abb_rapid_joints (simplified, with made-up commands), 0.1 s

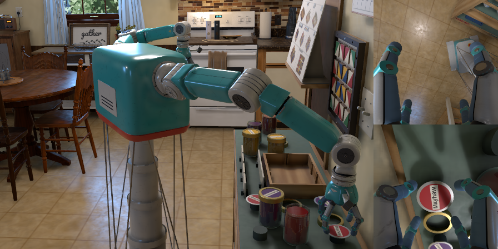R joints 35 98 -88 51 -41 59 32, 220 -805 60, 1 1 -100, -9 100 1, 79, tips 0 -46 123, 46 0 123, 0 47 123, -46 0 123. L joints 64 79 -44 117 -80 101 -5, 390 342 256, 0 0 -100, 53 -85 0, 126, tips 0 73 123, 73 0 123, 0 -73 123, -73 0 123. Torso joints 514. Base. Camera -612 -1466 687, 46 83 -32, 87 -50 -2
T_ROB_R: MoveAbsJ [34.7,98.3,-87.6,51.2,-40.9,58.8,31.5], v10, fine, tool0;
T_ROB_R: g_MoveTo 79.3;
T_ROB_R: Set_thumb [0.0,-46.2,123.0];
T_ROB_R: Set_index [46.0,0.0,123.1];
T_ROB_R: Set_middle [0.0,46.5,122.9];
T_ROB_R: Set_ring [-46.2,0.0,122.8];
T_ROB_L: MoveAbsJ [64.0,79.3,-44.5,116.6,-80.1,101.2,-5.3], v10, fine, tool0;
T_ROB_L: g_MoveTo 126.1;
T_ROB_L: Set_thumb [0.0,72.7,123.1];
T_ROB_L: Set_index [72.8,0.0,123.1];
T_ROB_L: Set_middle [0.0,-72.8,123.1];
T_ROB_L: Set_ring [-72.8,0.0,123.1];
Set_torso [513.6];
Set_base [0.0,0.0,0.0];

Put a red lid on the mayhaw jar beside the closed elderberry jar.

T_ROB_R: MoveAbsJ [33.5,96.5,-87.6,49.5,-40.0,58.1,30.8], v80, fine, tool0;
T_ROB_R: g_MoveTo 74.5;
T_ROB_R: Set_thumb [0.0,-44.5,123.0];
T_ROB_R: Set_index [44.0,0.0,123.1];
T_ROB_R: Set_middle [0.0,43.7,122.9];
T_ROB_R: Set_ring [-43.4,0.0,122.8];
